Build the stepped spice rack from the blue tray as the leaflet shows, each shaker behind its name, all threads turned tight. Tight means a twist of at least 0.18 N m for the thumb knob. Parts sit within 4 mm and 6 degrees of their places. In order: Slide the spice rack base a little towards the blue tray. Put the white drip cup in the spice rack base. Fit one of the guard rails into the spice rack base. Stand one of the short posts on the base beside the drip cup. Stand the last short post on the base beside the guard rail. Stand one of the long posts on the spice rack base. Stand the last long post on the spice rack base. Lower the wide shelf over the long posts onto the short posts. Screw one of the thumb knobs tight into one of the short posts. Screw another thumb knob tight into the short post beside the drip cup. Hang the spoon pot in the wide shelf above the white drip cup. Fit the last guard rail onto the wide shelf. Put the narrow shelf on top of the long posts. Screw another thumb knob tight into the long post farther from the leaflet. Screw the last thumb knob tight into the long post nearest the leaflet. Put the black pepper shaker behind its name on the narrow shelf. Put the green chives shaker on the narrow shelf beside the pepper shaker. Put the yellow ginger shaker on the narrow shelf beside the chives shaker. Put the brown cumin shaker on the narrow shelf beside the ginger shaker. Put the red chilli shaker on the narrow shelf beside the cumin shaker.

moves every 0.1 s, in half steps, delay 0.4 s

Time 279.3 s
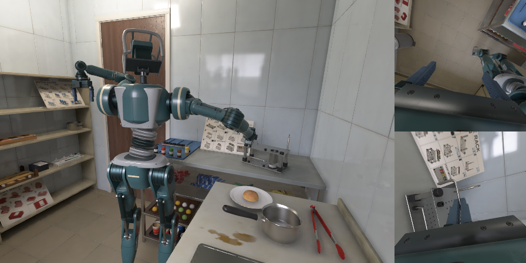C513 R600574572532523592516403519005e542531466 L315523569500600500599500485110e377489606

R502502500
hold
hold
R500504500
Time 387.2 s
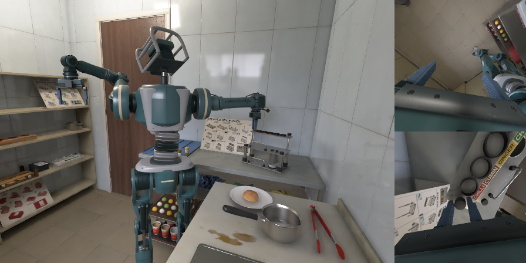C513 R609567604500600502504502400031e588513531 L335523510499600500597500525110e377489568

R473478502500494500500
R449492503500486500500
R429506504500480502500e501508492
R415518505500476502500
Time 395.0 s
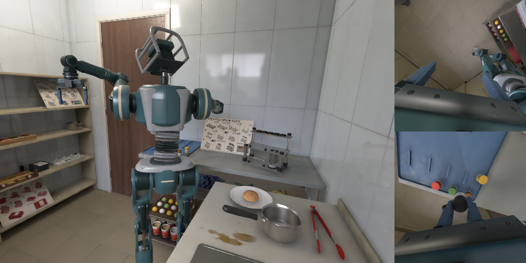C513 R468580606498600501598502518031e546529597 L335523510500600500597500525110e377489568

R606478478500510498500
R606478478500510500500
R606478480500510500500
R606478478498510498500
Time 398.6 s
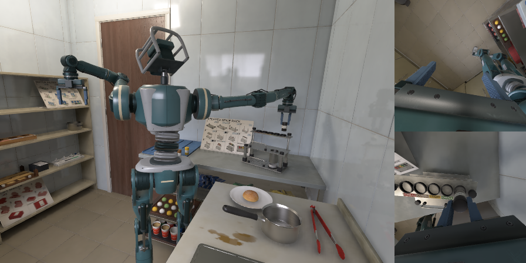C513 R649553569500600502592501461031e588510526 L335523510500600500597500525110e377489568

R500504500
R500508500
R500514500502502500500
R498518502
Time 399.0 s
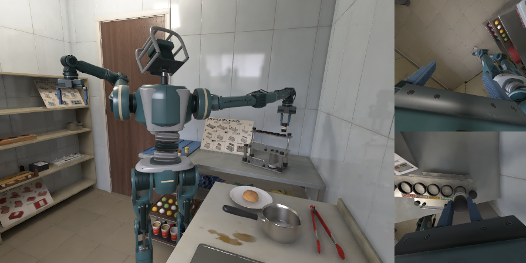C513 R649553569500600502592501461031e588510526 L335523510499600500597501525110e377489568

R500520500
R500518500
R500516500
R500514500
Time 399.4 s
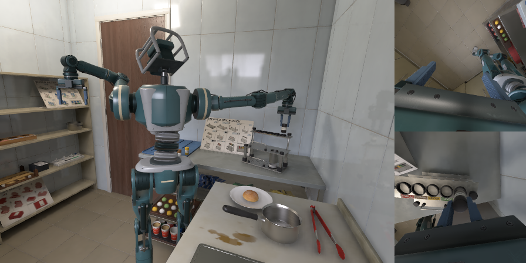C513 R649555569500600503592501460031e588511525 L335523510499600500597500525110e377489568

R500510500
hold
R500502500
hold
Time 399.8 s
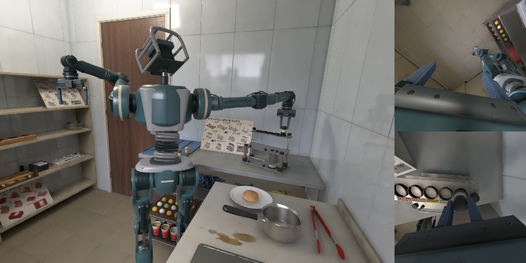C513 R649559569500600503592501460031e588512525 L335523510499600500597500525110e377489568

hold
R500502500500500500510
hold
R500500500
hold
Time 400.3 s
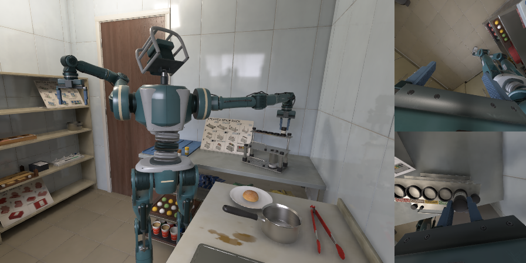C513 R649560569500600503592501460031e588512525 L335523510500600500597500525110e377489568

R500494500
R500488500
R494476501500498500500
R486462502500494500500
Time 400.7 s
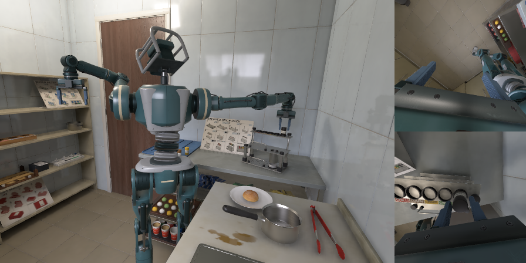C513 R649560569500600503592501460041e588512524 L335523510499600500597500525110e377489568

R467462506500486500500
R440474510500478500500
R419492513500470500500
R405510515500466500500
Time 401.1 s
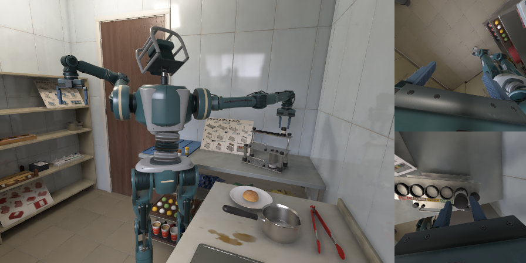C513 R648555570500600503593501462041e588510524 L335523510499600500597501525110e377489568

R401524517500464500500
R399530519500464502500
R399530519500464502500
R401530517500464502500e495514477
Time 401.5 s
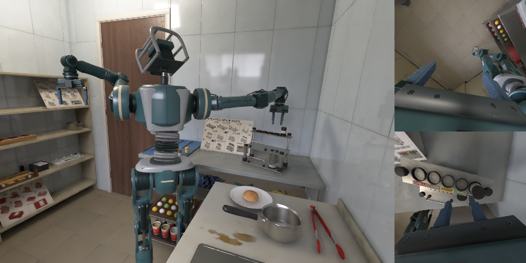C513 R632553572501600503598500482041e586509512 L335523510499600500597501525110e378489568

R401530517500464502500
R401530519500464502500
R401530519500464502500
R401530517500464500500
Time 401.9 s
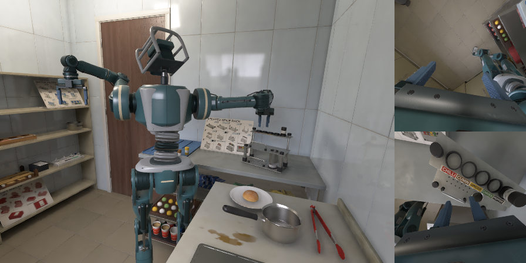C513 R610559576501600502600499509041e584511504 L335523510499600500597501525110e377489568

R401530517500464500500e504510513
R401530517500464502500
R401528519500462502500
R401528519500464502500
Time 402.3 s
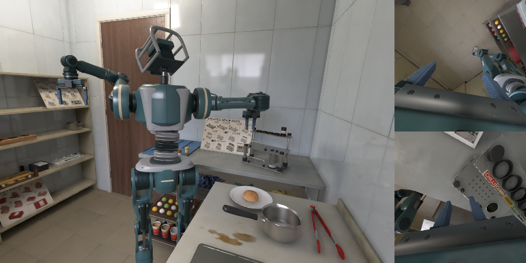C513 R589565580501600502594498535041e584512504 L335523510499600500597501525110e377489568

R401528517500464500500
R401530517500464500500
R401530517500464502500e511514568
R401528519500464502500
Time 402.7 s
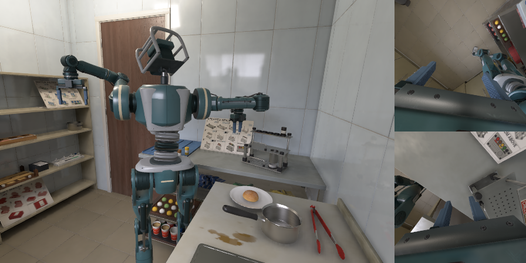C513 R567571584500600502581499559041e586513510 L335523510499600500597501525110e377489568

R403528519500464500500
R403530517500464500500
R401530517500464502500
R401528517500464502500
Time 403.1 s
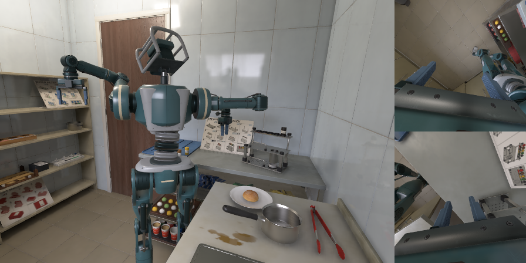C513 R546578588500600502562499579041e588515525 L335523510499600500597501525110e377489568

R401528517500464500500
R401528517500464500500
R401528517500464500500
R403528517500464500500e435528604
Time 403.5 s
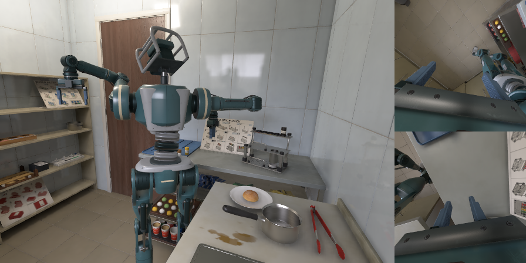C513 R524584591500600501538499592041e586518548 L335523510499600500597501525110e377489568

R403528517500464502500e429524595
R401528519502464502500
R401528519502464500500
R403528517500464500500
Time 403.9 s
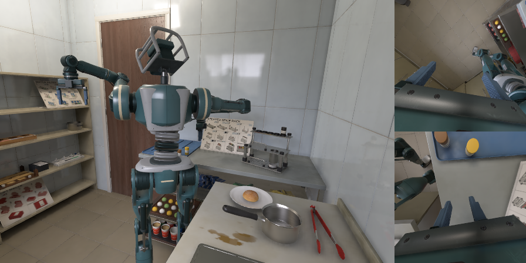C513 R503590595500600501512499599041e574525573 L335523510499600500597501525110e377489568

R403528517500464502500
R401530517500464502500
R403528515500466500500
R409526516500468500500e409514534
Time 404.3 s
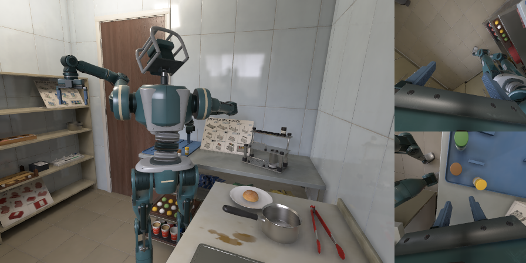C513 R481596599500600501485499599041e556531590 L335523510499600500597501525110e377489568

R425522514502472502500e426508522
R448514509502480502500
R473506504
R492502503500496500500
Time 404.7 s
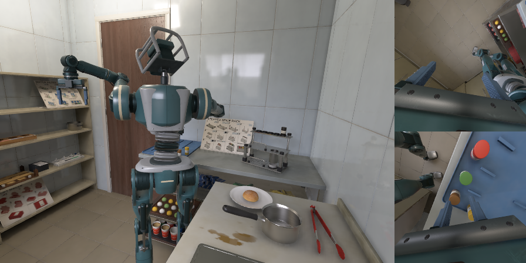C513 R458603603500600500458500591041e535536600 L335523510499600500597501525110e377489568

hold
R500500500
hold
R500502500
